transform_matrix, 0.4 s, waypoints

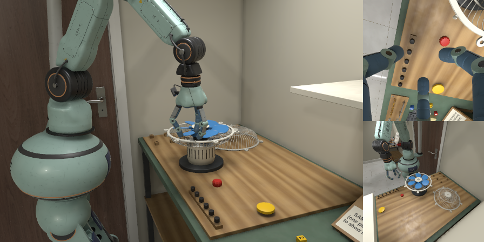R 336 -274 209, 3 6 -100, 98 -22 2, 51, tips 0 -37 147, 27 16 147, -28 16 146. Base. Camera 18 -1115 494, 31 91 -27, 94 -33 -3
matrix: 0.216 0.976 0.030 0.336 0.974 -0.218 0.057 -0.274 0.063 0.017 -0.998 0.209; gripper: 0.051; thumb: 0.000 -0.037 0.147; index: 0.027 0.016 0.147; middle: -0.028 0.016 0.146
base: 0.000 0.000 0.000

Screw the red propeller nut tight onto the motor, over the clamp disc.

matrix: -0.515 0.856 0.037 0.390 0.856 0.512 0.067 -0.306 0.038 0.066 -0.997 0.131; gripper: 0.046; thumb: 0.000 -0.033 0.147; index: 0.026 0.014 0.146; middle: -0.026 0.014 0.146
base: 0.000 0.001 0.000
